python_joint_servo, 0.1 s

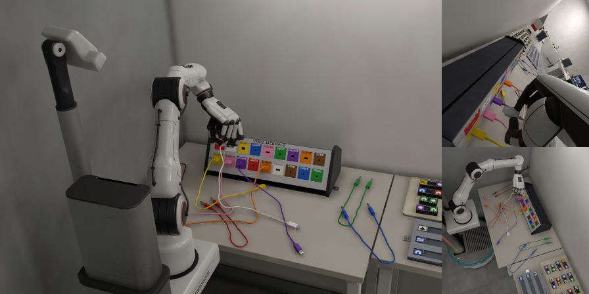R joints -15 34 77 -68 116 67, 611 42 155, -27 3 -96, -3 -100 -2, 6, tips 26 48 155, 25 85 156, 9 64 88, -14 62 79, -31 60 72. Torso joints 442. Base. Camera -1021 -693 1178, 79 36 -50, 38 -92 -7
arm.servo_j([-0.270, 0.590, 1.344, -1.195, 2.030, 1.177])
arm.gripper.move(0.006)
arm.move_thumb(0.026, 0.048, 0.155)
arm.move_index(0.025, 0.085, 0.156)
arm.move_middle(0.009, 0.064, 0.088)
arm.move_ring(-0.014, 0.062, 0.079)
arm.move_little(-0.031, 0.060, 0.072)
torso.move(0.442)
base.move(0.000, 0.000, 0.000)

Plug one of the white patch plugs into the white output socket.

arm.servo_j([-0.270, 0.617, 1.314, -1.209, 2.046, 1.164])
arm.gripper.move(0.000)
arm.move_thumb(0.026, 0.054, 0.153)
arm.move_index(0.027, 0.078, 0.152)
arm.move_middle(0.009, 0.065, 0.088)
arm.move_ring(-0.015, 0.062, 0.079)
arm.move_little(-0.031, 0.059, 0.072)
